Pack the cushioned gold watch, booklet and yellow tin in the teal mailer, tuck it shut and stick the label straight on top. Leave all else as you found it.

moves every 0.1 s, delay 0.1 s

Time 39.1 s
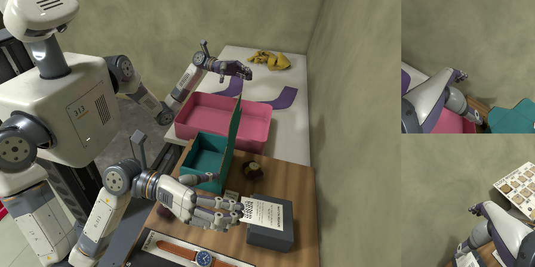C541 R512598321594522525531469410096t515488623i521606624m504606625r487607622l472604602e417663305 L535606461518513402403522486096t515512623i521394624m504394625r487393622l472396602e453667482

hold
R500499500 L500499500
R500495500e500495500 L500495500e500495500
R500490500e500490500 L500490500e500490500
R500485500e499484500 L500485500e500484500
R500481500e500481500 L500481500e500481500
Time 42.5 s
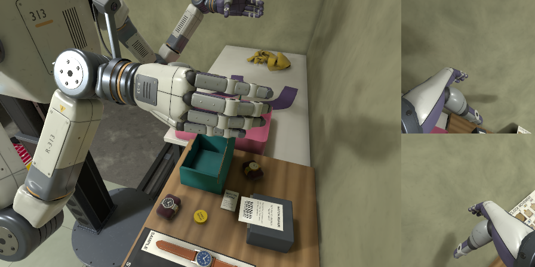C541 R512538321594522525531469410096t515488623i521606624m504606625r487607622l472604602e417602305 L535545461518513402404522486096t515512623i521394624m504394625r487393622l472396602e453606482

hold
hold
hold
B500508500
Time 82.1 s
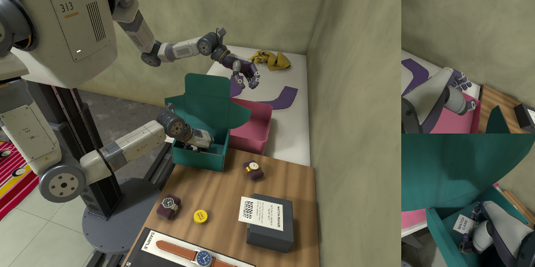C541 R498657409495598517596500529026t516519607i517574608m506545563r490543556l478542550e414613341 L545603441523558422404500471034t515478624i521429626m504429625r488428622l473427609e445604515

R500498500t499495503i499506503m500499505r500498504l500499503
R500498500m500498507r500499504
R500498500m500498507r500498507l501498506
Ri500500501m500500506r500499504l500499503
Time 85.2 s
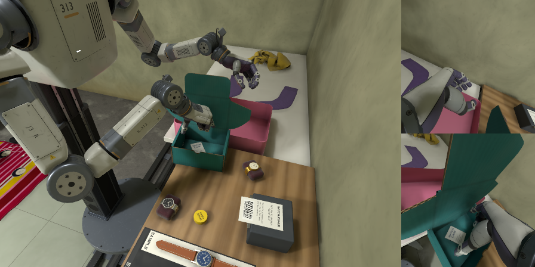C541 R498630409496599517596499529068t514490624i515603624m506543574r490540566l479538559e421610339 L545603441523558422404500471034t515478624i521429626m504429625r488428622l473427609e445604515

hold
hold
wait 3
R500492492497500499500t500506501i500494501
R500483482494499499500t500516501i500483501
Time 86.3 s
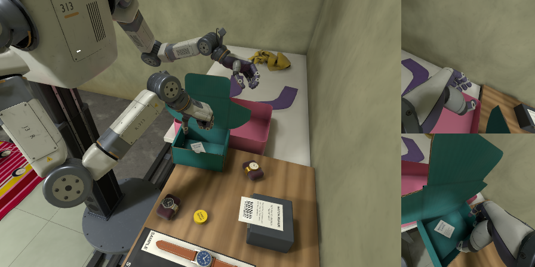C541 R498621398499600505595500531046t515504624i515587625m506543574r490540566l479539559e424606332 L545603441523558422404500471034t515478624i521429626m504429625r488428622l473427609e445604515

R500494445487497496500t500502500i500498500
R500498445487497496500t500505500i501493500m500500499r500500499l500501499
R500502446487497495500t500502500i500499500m500500501r500500501l500501500
R500505446487497495500t500504500i500496500m499500500r500501500
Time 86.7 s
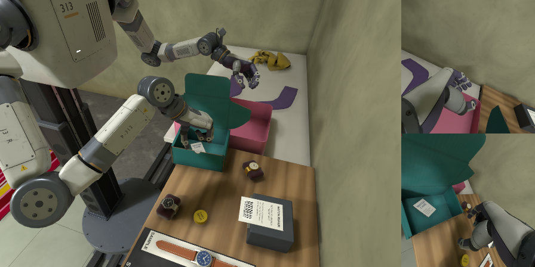C541 R498617375506599486593500536037t515511624i515581625m506543574r490540566l479539559e420599317 L545603441523558422404500471034t515478624i521429626m504429625r488428622l473427609e445604515

R499513448487497495500t500499500i500502500m500500501r500500501e474482469
R499523451486497495500t500499500
R499535458487496495500
R500541465488496494500
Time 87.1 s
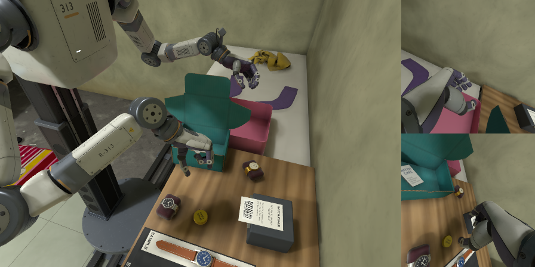C541 R499622353514594468592500540034t515512624i515580625m506543574r490540566l478539559e409592304 L545603441523558422404500471034t515478624i521429626m504429625r488428622l473427609e445604515

R499538474490497495500
R499528482492498497500
R500515491496499498500
hold
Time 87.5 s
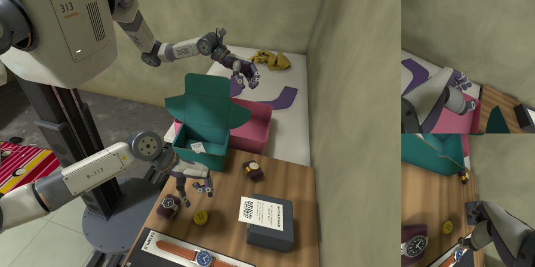C541 R499636340521587456590500544035t515512624i515581625m506543575r490540566l478539559e400592302 L545603441523558422404500471034t515478624i521429626m504429625r488428622l473427609e445604515

hold
hold
R500507500
R500515499
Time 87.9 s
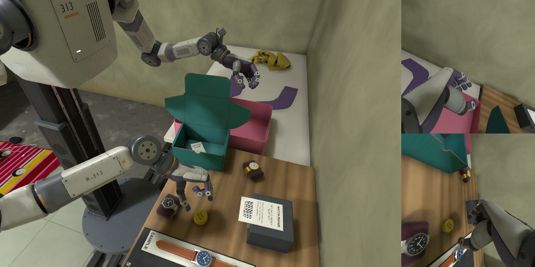C541 R499638340522586455590500544035t515512624i515581625m506543575r490540566l478539559e400592302 L545603441523558422404500471034t515478624i521429626m504429625r488428622l473427609e445604515

R500526498
R501530497
R501529498
R501523498
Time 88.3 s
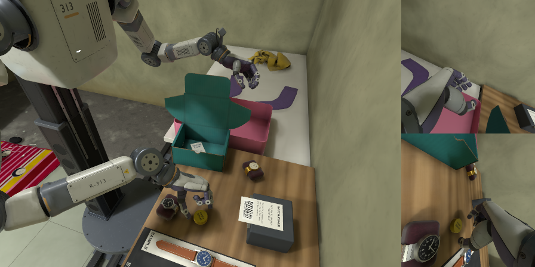C541 R499648339522587455590500544035t515512624i515581625m506543575r490540566l478539559e398594304 L545603441523558422404500471034t515478624i521429626m504429625r488428622l473427609e445604515

R500517499
R500512500
R500506501
R500502500
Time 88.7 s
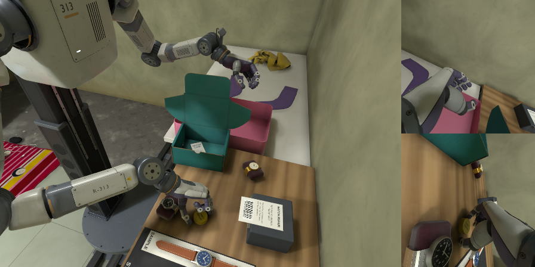C541 R499655338522587455590500544035t515512624i515581625m506543575r490540566l478539559e398597307 L545603441523558422404500471034t515478624i521429626m504429625r488428622l473427609e445604515

hold
hold
Rt500512500i500488500
hold
R500499499t500512500i500488500
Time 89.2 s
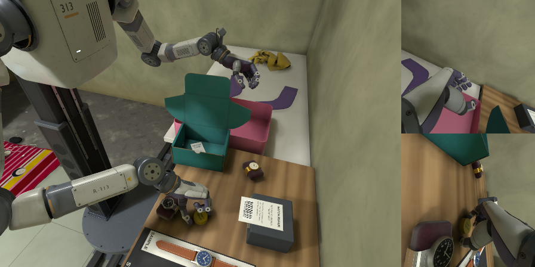C541 R499655338522587455590500544027t515517625i515575625m506543575r490540566l478539559e398597307 L545603441523558422404500471034t515478624i521429626m504429625r488428622l473427609e445604515

Rt501499500i500499500
Rt501503499i501495499m500500499r500500499
R500501500t501509498i501490498m500500497r500500497l500500498
Rt500513497i501488497l501500497
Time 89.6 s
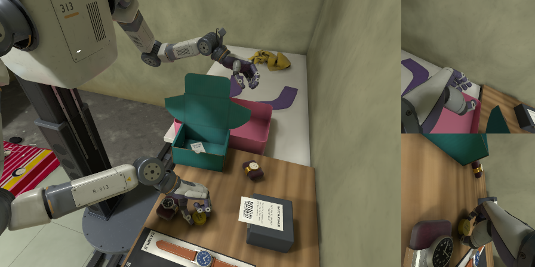C541 R499655338522587455590500544023t515519625i515572625m506543574r490540566l478539559e398597307 L545603441523558422404500471034t515478624i521429626m504429625r488428622l473427609e445604515

R500500500m500500497r500500497
R500497500t501514497i502487497m500500497r500500497l501501498
R500492500m500500497r500500497l500500498
R500481500m500500497r500500497l500500498
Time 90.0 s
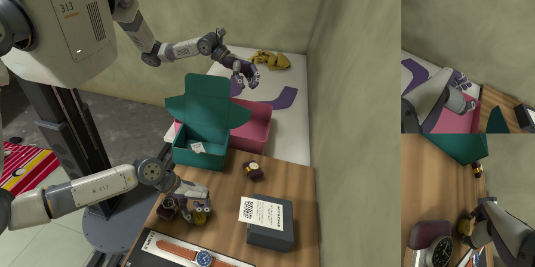C541 R499654338522587455590500544022t515521624i515571625m506544570r490540562l479540556e398597307 L545603441523558422404500471034t515478624i521429626m504429625r488428622l473427609e445604515

R500473500t501513498m500500497r500500497l500500498e504489490
R500473500
R500480500m500500497r500501497l500501498
R500489501
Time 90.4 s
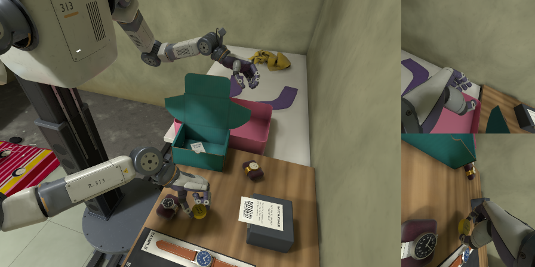C541 R499644338522586455590500544022t515520624i516571625m507544567r490540559l479540553e399593303 L545603441523558422404500471034t515478624i521429626m504429625r488428622l473427609e444604515

hold
Rm500501498r499501499l500501499
hold
R501499501
R501492507m500501499r500502499l500500499
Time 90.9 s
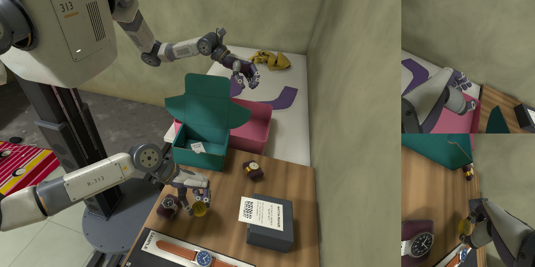C541 R499643338522587455590500544022t515521624i516571625m507545563r490541557l478542551e399592303 L545603441523558422404500471034t515478624i521429626m504429625r488428622l473427609e444604515

R502484514500499500500
R504475525500498500500
R506471534500498501500
R507476543500498501500
